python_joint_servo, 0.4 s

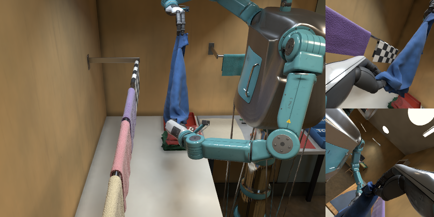R joints 127 47 -125 95 1 60 94, 393 -108 718, -9 48 -87, -16 86 49, 0, tips 16 42 123, 21 56 125, 4 53 123. L joints 10 32 -31 86 122 -42 -30, 398 82 384, -20 -91 -36, -92 30 -24, 0, tips 16 -39 123, 20 -54 125, 4 -53 123. Torso joints 623. Base. Camera 453 1142 986, 1 -89 -45, -100 -1 0
right.servo_j([2.213, 0.817, -2.177, 1.667, 0.016, 1.054, 1.645])
right.gripper.move(0.000)
right.move_thumb(0.016, 0.042, 0.123)
right.move_index(0.021, 0.056, 0.125)
right.move_middle(0.004, 0.053, 0.123)
left.servo_j([0.182, 0.561, -0.539, 1.497, 2.130, -0.739, -0.529])
left.gripper.move(0.000)
left.move_thumb(0.016, -0.039, 0.123)
left.move_index(0.020, -0.054, 0.125)
left.move_middle(0.004, -0.053, 0.123)
torso.move(0.623)
base.move(0.000, 0.000, 0.000)

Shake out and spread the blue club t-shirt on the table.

right.servo_j([2.164, 0.884, -2.165, 1.710, -0.072, 1.026, 1.646])
right.move_thumb(0.017, 0.056, 0.117)
right.move_index(0.020, 0.044, 0.120)
right.move_middle(0.004, 0.052, 0.122)
left.servo_j([0.233, 0.676, -0.561, 1.632, 2.030, -0.728, -0.495])
left.move_thumb(0.018, -0.056, 0.117)
left.move_index(0.020, -0.040, 0.120)
left.move_middle(0.004, -0.050, 0.122)
torso.move(0.624)
